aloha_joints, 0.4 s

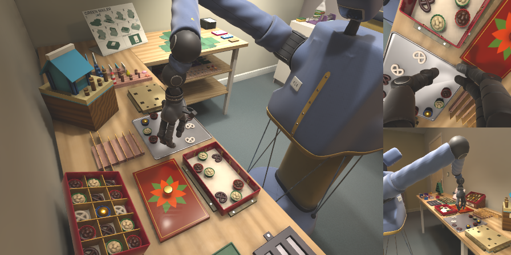R joints 120 21 -113 110 -70 22 137, 695 -14 81, 0 0 -100, 76 65 0, 37, tips 0 -30 177, 15 29 178, -15 29 178. Torso joints 498. Base. Camera 855 598 674, -27 -71 -65, -95 31 5
[2.092, 0.366, -1.974, 1.913, -1.215, 0.384, 2.388, 0.24, 0.000, -0.030, 0.177, 0.015, 0.029, 0.178, -0.015, 0.029, 0.178, 0.498, 0.000, 0.000, 0.000]

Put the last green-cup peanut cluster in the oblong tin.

[2.083, 0.481, -2.040, 1.814, -1.255, 0.376, 2.499, 0.24, 0.000, -0.031, 0.177, 0.015, 0.029, 0.178, -0.015, 0.029, 0.178, 0.499, 0.000, 0.000, -0.001]
